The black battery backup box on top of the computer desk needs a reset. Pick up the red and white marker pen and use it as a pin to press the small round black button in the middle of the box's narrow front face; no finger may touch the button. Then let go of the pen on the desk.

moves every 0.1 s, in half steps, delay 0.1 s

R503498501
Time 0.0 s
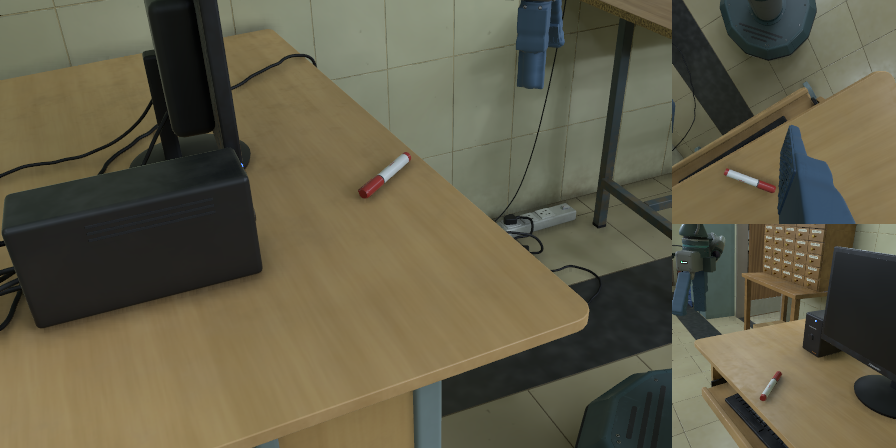C532 R555593474500600500456500410090e606449478

R501498502501498502500
R498500505503494503495
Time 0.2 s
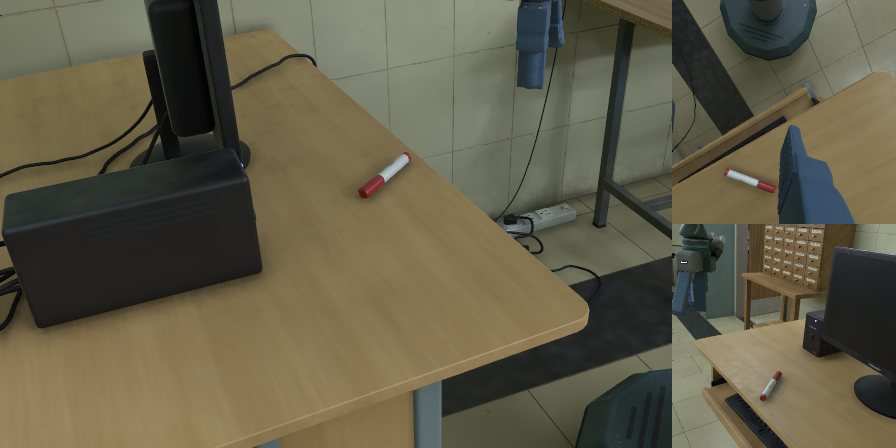C532 R555594474500600500456500410090e606449478

R494506511507486506500
R485512517508480510495
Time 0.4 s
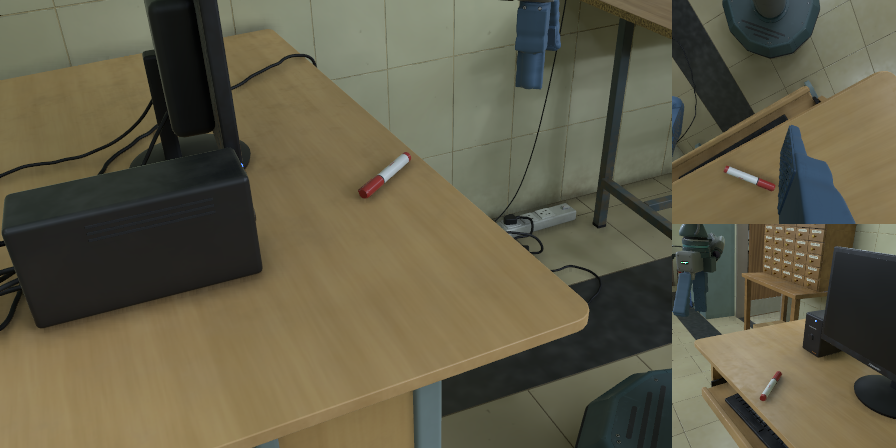C532 R554594475499600502459501409085e606449478

R481514523509474512500
R478516526511468513495
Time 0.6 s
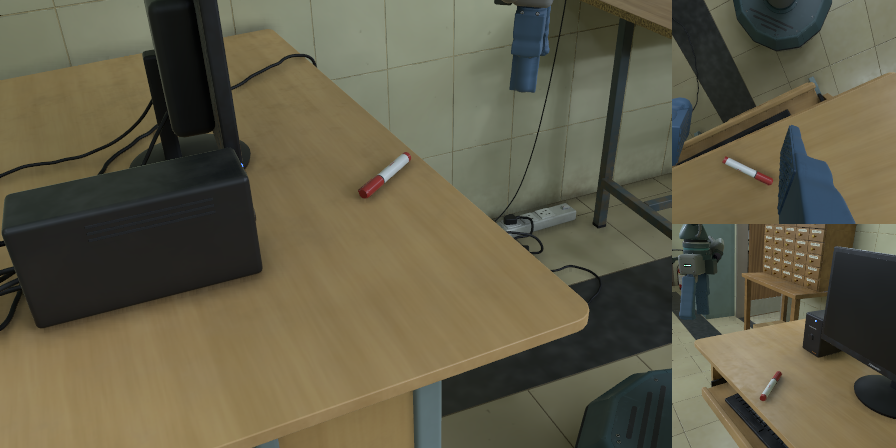C532 R552596477495600505467503406080e605450478

R474520527510466513500
R472522526508466514495
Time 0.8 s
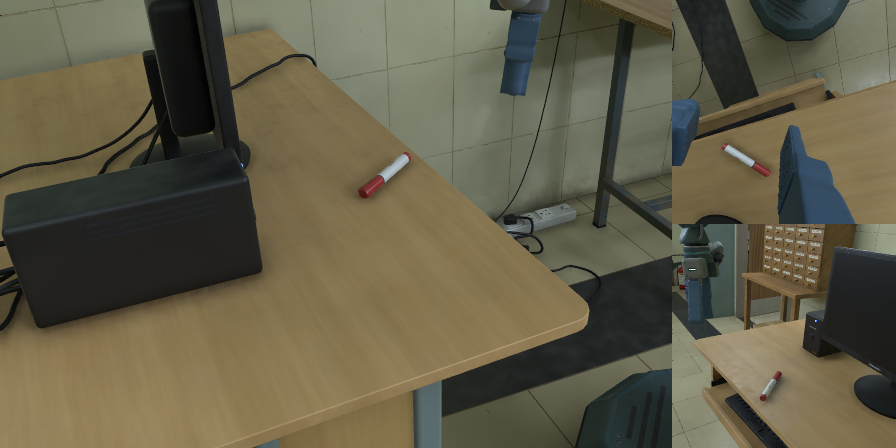C532 R549598480490599508479506402075e603451478

R472522528507466512500
R471522529505464513493
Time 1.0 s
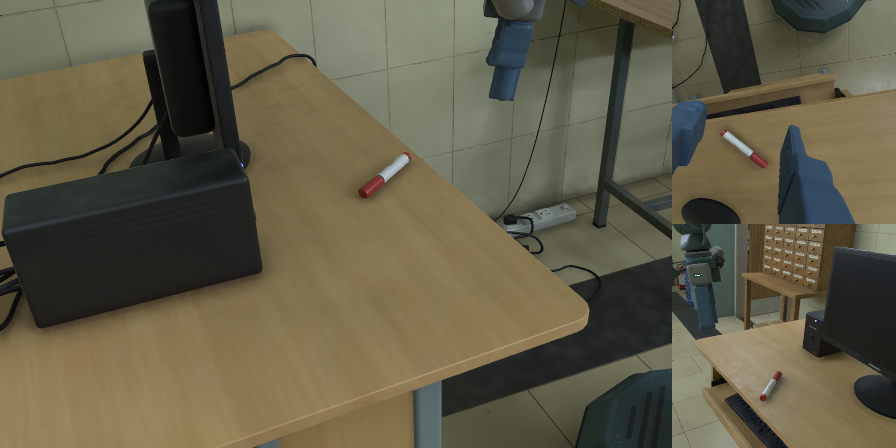C532 R546601483484598509491508401070e600452479

R469522531501464513500
R469524531499464513494
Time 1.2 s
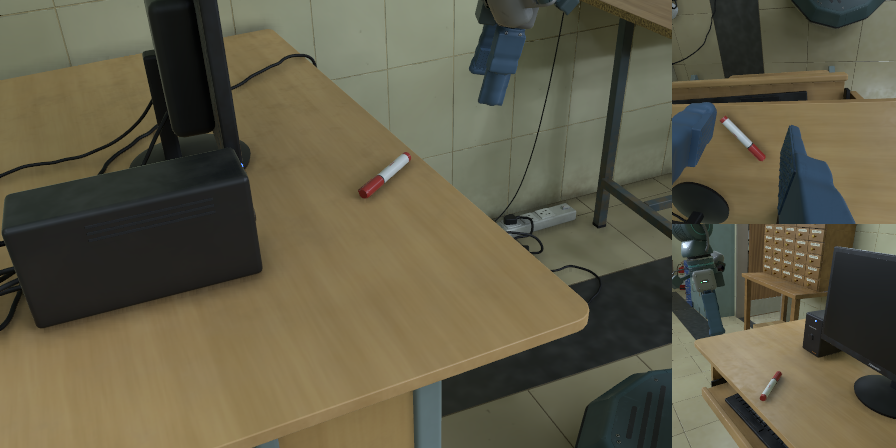C532 R542604486479597508504509401063e597454480

R466524533496466512500
R465524531494466513493
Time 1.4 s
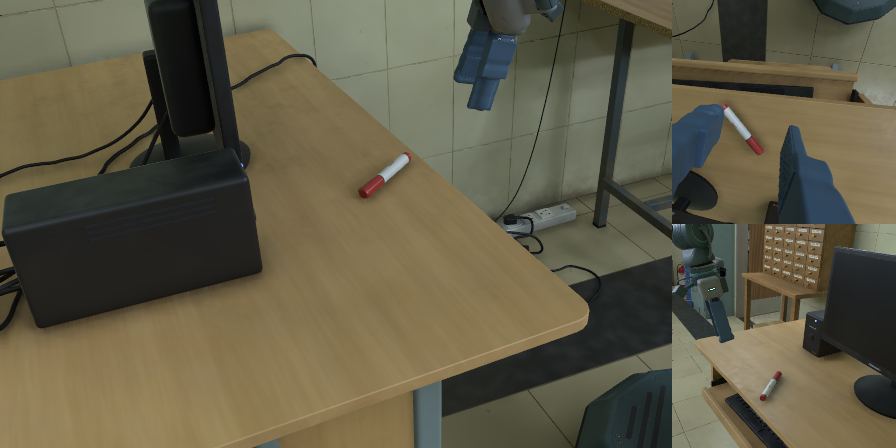C532 R539607489474596504517509402057e594456484

R467524530492464512500
R467524530489464511494
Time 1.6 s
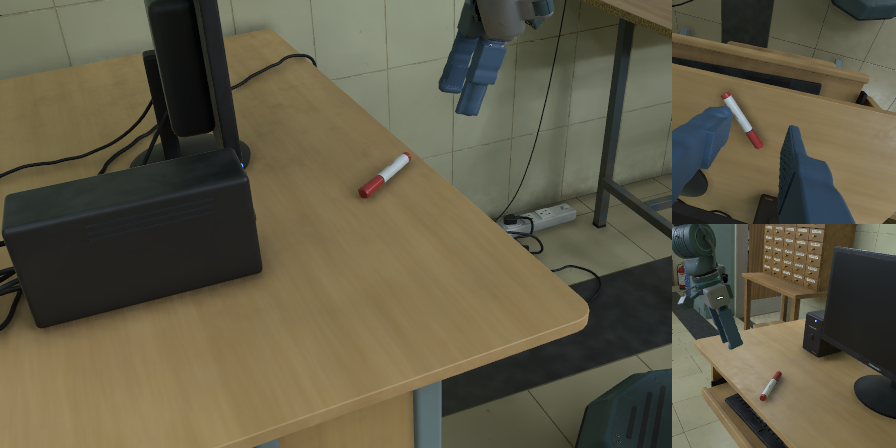C532 R535610493470595498530508405050e590459488

R467524530487466510500
R468524528487466510496
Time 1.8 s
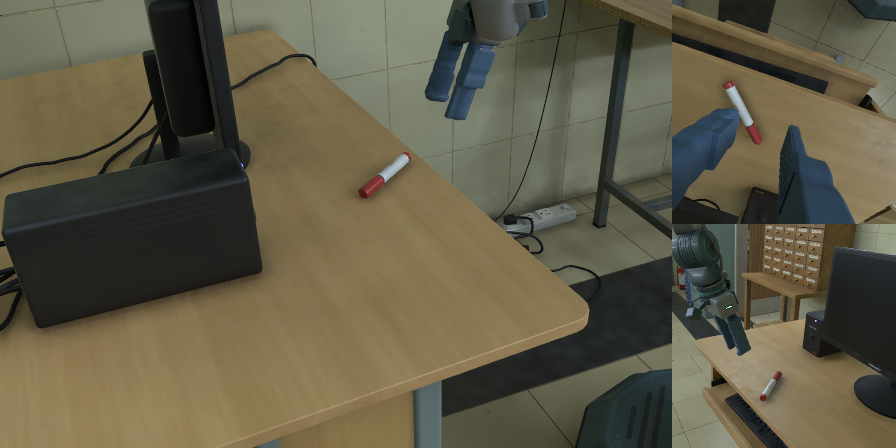C532 R531613496467594490542505409044e587462494

R472522526488466509500
R472522526488466509500
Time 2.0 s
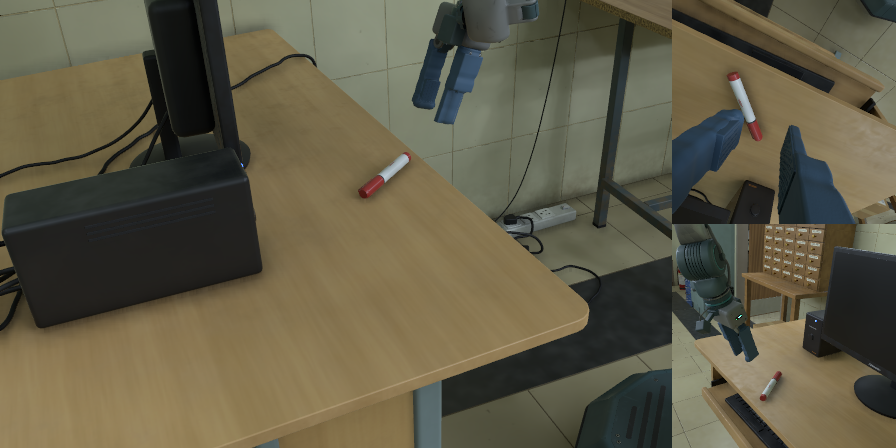C532 R528616499466592481553502415040e584467500

R474522526490464506500
R474522527491464506500
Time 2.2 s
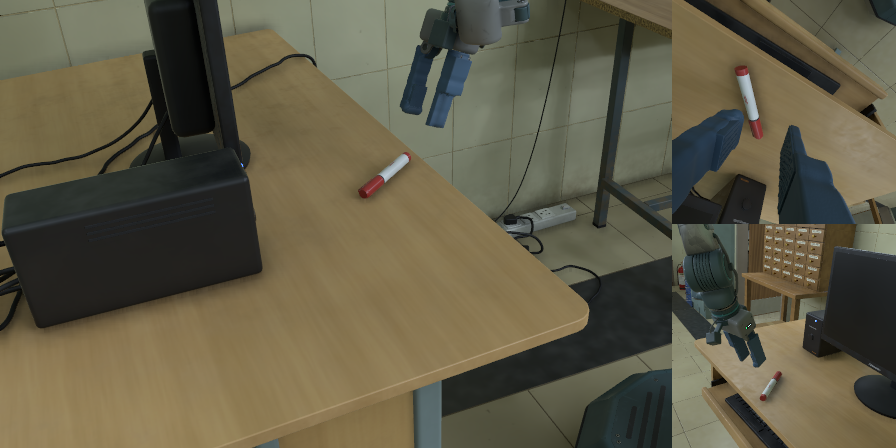C532 R524618502466590473563500423040e581471506

R477520524493466505500
R480518521493468505500
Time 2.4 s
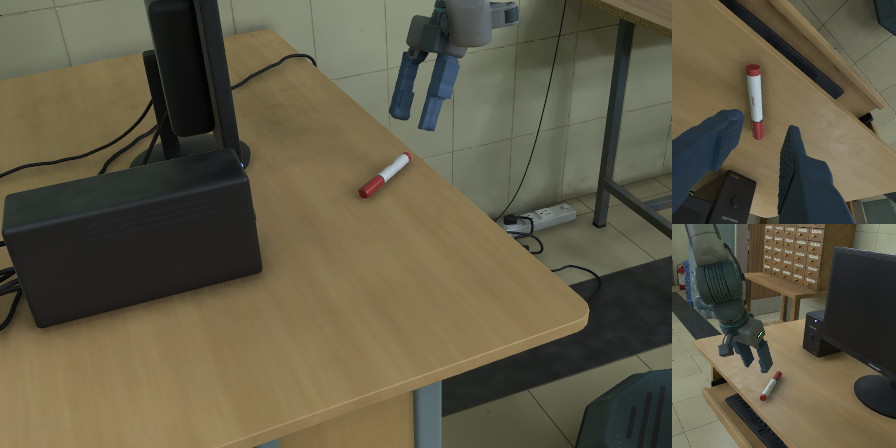C532 R522621505469589466573499432040e578476511

R487514516495474504500
R492508512499484503500
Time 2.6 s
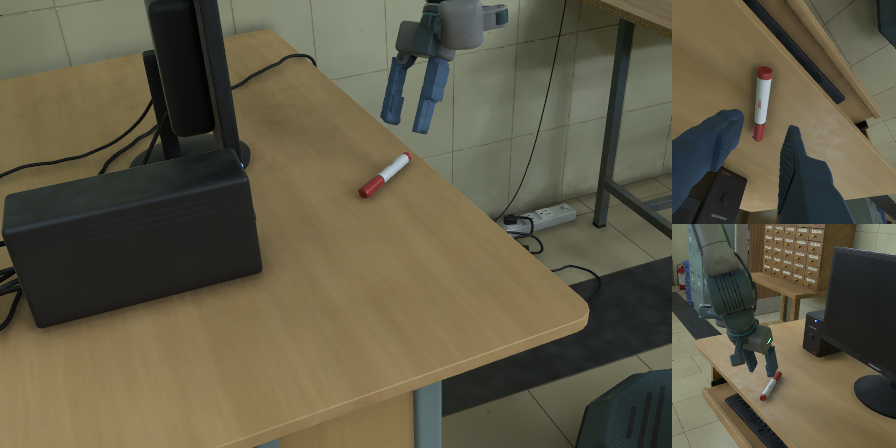C532 R519623507472587460581499441040e576480515

R496502506501492502500
hold
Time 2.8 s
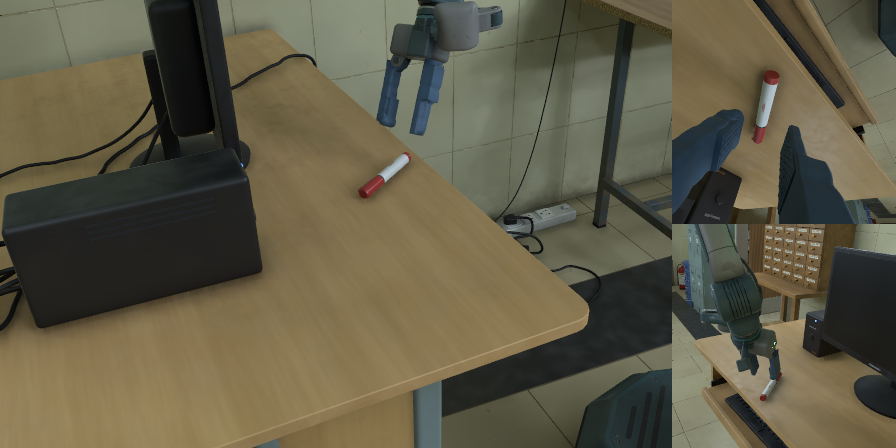C532 R519624509474587459584499445040e575483516

hold
hold
hold
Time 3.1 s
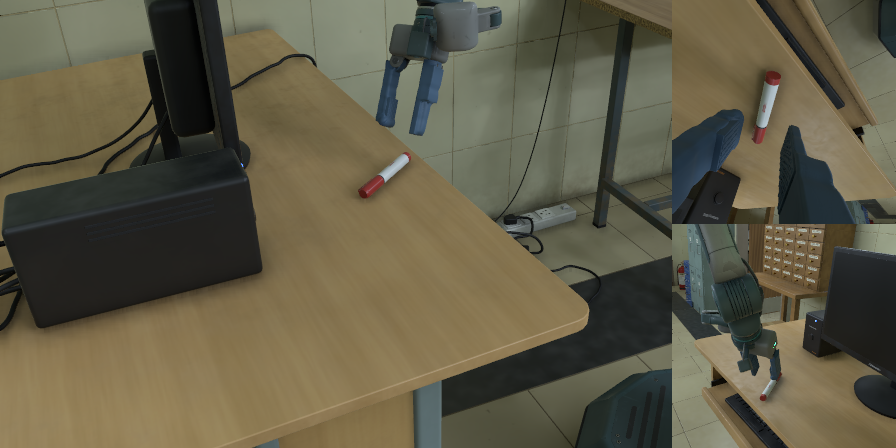C532 R519624509474587459584500446040e575483517

hold
R503496497
hold
R502496499
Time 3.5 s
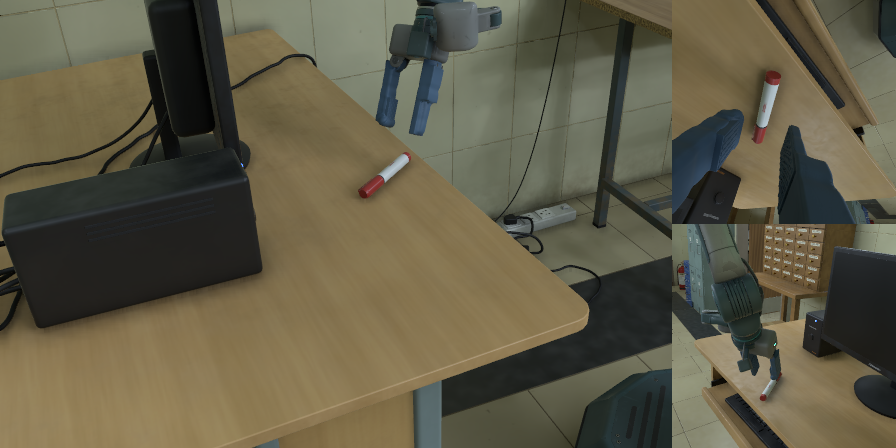C532 R519624508474587459584500446040e575483516

hold
hold
R494504496
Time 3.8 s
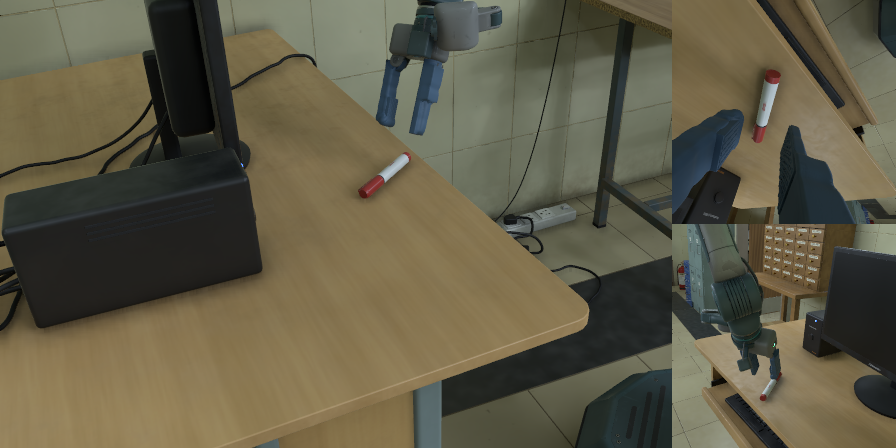C532 R519624508474587459584500446040e575483516

R486512493
R474526484500498500500
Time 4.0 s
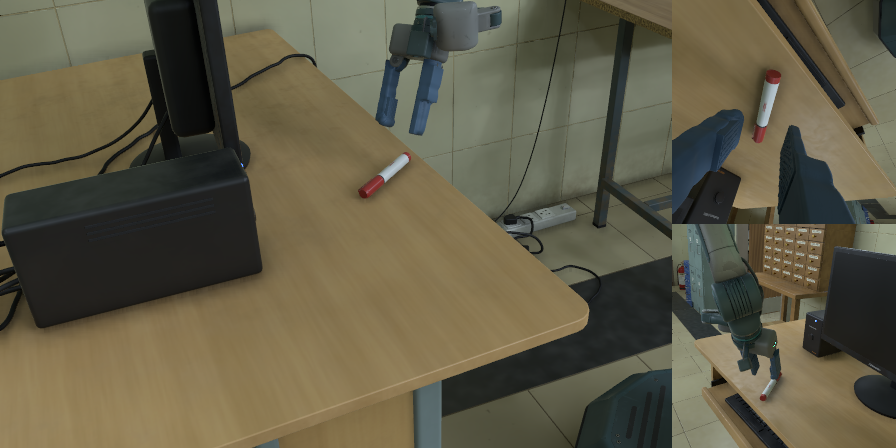C532 R518624508474587459584500446040e575483516

R469540480
R471548477
